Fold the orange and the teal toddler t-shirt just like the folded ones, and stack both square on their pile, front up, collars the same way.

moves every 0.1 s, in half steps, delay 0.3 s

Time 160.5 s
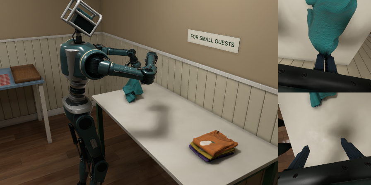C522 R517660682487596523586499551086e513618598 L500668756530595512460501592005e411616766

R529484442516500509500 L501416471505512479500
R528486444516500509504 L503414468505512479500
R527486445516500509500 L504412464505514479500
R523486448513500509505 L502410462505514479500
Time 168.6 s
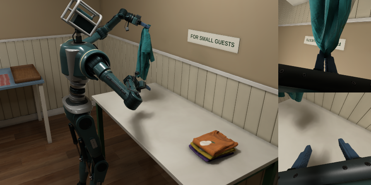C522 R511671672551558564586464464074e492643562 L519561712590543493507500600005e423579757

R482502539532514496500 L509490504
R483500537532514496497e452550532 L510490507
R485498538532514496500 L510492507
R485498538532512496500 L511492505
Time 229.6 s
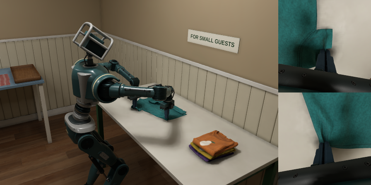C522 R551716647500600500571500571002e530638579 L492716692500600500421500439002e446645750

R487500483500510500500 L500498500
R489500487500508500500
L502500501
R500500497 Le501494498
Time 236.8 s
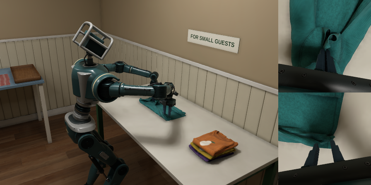C522 R552711650500600500576500435031e530636580 L531712719500600500417500444002e459645735

R498514499500522500500
R498512499500516500500
R500506500500510500500
R500502500
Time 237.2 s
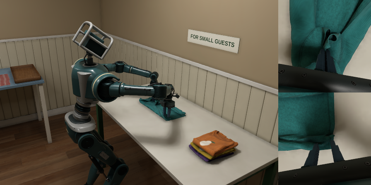C522 R551714649500600500560500420031e530636581 L531712719500600500417500444002e459644735

hold
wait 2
R495502496
R490504490
R489508487500502500500
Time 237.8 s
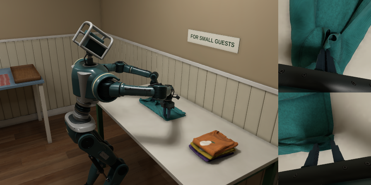C522 R551715649500600500555500417031e530637581 L531712719500600500417500444002e459644735

R488510489500504500500
R490514493
R495518496
R498520499
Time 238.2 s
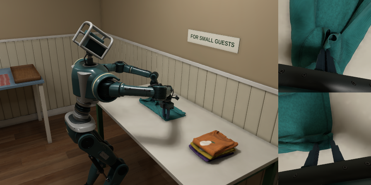C522 R550715648500600500555500417031e530637579 L531712719500600500417500444002e459644735

R500516500
R500508500
hold
hold
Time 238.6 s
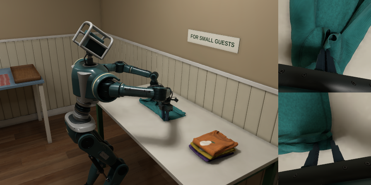C522 R548719646500600500554500416031e530639578 L531712719500600500417500444002e459644735

hold
R500504500500500500494
hold
hold
hold
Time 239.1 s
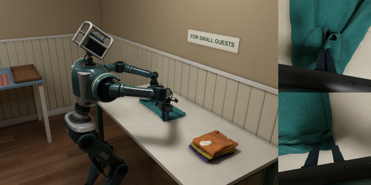C522 R548720647500600500554500416031e530639578 L531712719500600500417500444002e459644735

R500504497500500500496
hold
hold
hold
R500504500499500502495
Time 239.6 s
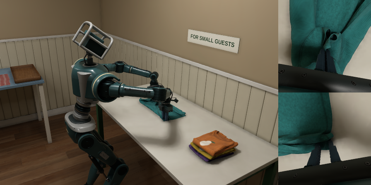C522 R548720647500600500554500416022e530639578 L531712719500600500417500444002e459644735

hold
hold
hold
R500504497500500500495
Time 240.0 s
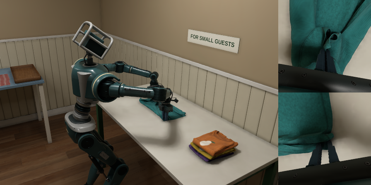C522 R548720647500600500554500416017e530640578 L531712719500600500417500444002e459644735

hold
hold
hold
R500504500498500499496
hold
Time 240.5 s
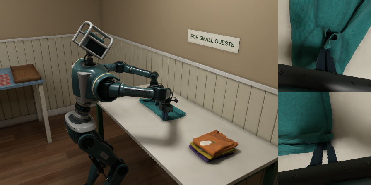C522 R548720647500600501554501416012e530640578 L531712719500600500417500444002e459644735

hold
hold
R500504497500500500497
hold
R501504498500500500505
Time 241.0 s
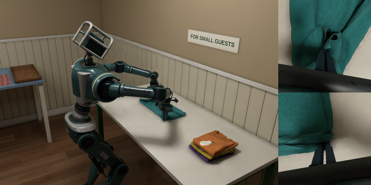C522 R548720647500600500554500416008e530640578 L531712719500600500417500444002e459644735

hold
R501504498499500502495
hold
R498504499
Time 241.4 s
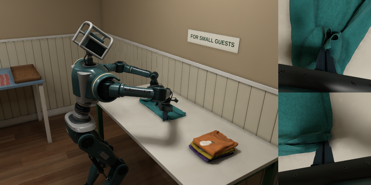C522 R548720647500600500554500416005e530640578 L531712719500600500417500444002e459644735

hold
hold
hold
hold
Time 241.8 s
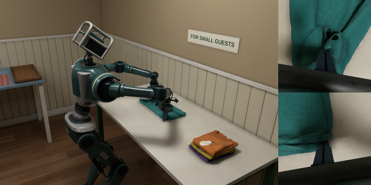C522 R548720647500600500554500416002e530640578 L531712719500600500417500444002e459644735

hold
R500496500 L495488496
R500490500 L490474493
R498482499 L482462487
R498478499 L474458481
R497480500 L468460479
R497484500 L463466476
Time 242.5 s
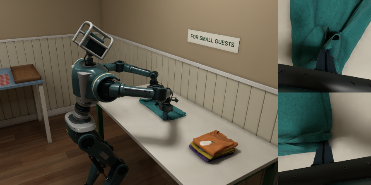C522 R548719647500600500554500416002e530639578 L530709718500600500417500444002e458643737

R494488498 L459472471
R492490497e501488496 L457476471
R491490496 L454482472
R489492495 L455490470e483488520
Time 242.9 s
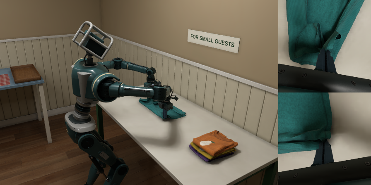C522 R548715646500600500554500416002e530638577 L523701714501600500417501444002e454638742

R487494493 L453498469e486492517
R486496492 L452504468499498502500e487498515
R483500490 L452512468e488504513
R484500488 L455516470500498500500e490504510
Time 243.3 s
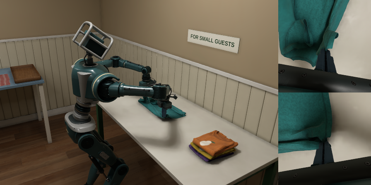C522 R546713646500600500554500416002e529635576 L513697707501600500417501444002e450636747

R483502490 L458524472500498500500
R481506489 L460532474500498500500
R481508489 L465538477499498502500
R481508489 L470538481499496502500
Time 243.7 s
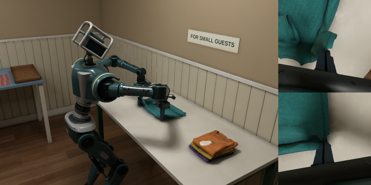C522 R542712644500600500554500416002e529635573 L503699700500600500418500443002e447636749

R484508491 L476536482
R487508493 L484528488
L492516494500500500500
hold
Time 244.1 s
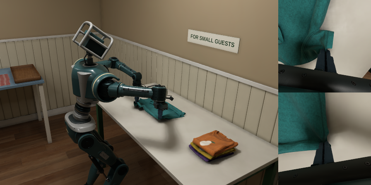C522 R538714641500600500554500416002e528636570 L495707695500600500419500441002e446640750

R500500500
L500500500
hold
hold
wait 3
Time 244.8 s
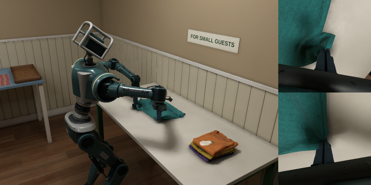C522 R536715640500600500554500416002e528636569 L493711693500600500420500441002e446642750

R502492501 L506488502
R505484504 L511474505
R510478507 L517462510
R514478508 L524458515
R519480508 L532460518
R519482511 L536464521500502500500
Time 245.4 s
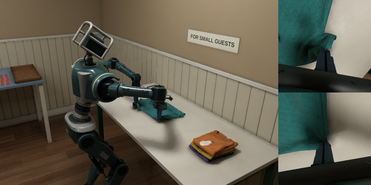C522 R537713640500600500554500416002e528635569 L494708694500600500420500441002e446641750

R521484512e503500507 L540472524e507480493
R523488512e502492514 L542476528501502498500e508486496
R521494512 L545484527501504498500e514492488
R522494514 L546490528e515494486
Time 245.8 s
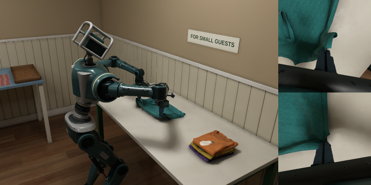C522 R541708643500600500554500416002e528634571 L501699698500600500419499441002e447637749

R522498514 L548494530500502500500
R521502512 L546502528
R521502512501500498500 L546508528500502500500
R521506512 L545516527501504498500
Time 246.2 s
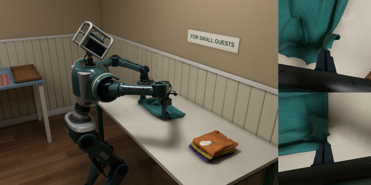C522 R546706646500600500554500416002e529632575 L511695705500600500418500443002e449634747

R522510514 L543522529
R521512512 L540526526500502500500
R521516512 L541530525500502500500
R520518510 L538536522501502498500
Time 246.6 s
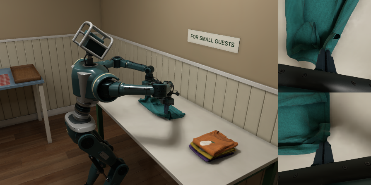C522 R550707648500600500554500416002e530633578 L520697710500600500417500444002e453636743

R517522510 L530540519501502498500
R515524511 L524542518500502500500
R514522508 L519538514
R509520504 L511530508
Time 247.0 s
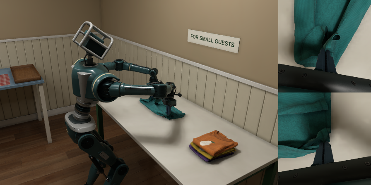C522 R555711651500600500554500416002e530636582 L530705716500600500416500445002e458641737

L505516504
R502502501
hold
hold
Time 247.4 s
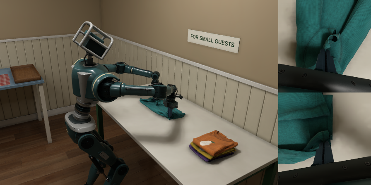C522 R557715652500600500554500416002e531638586 L534712719500600500416500446002e461646732

R498502499500500500510 L502500501501500498510
R498502499500500500507 L504500501502500497513
R498502499 L508500503504500495500
R498502499500500500504 L508500506505500494510e496490505
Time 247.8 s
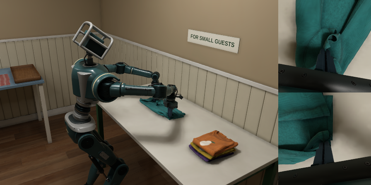C522 R558716653500600500554500416002e531639586 L534712719500600500416500446004e461646732

R498504499 L508500506506500492500
R498504499500500500505 L506500505503500492507
L506500505502500494500
R498502499 L505500504504500495500
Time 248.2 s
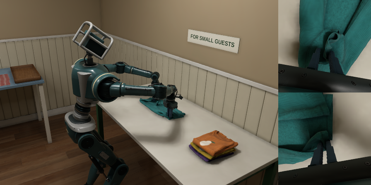C522 R557716652500600500554500416011e531639585 L535712720504600503416505446024e461645733

hold
L502500501
hold
hold
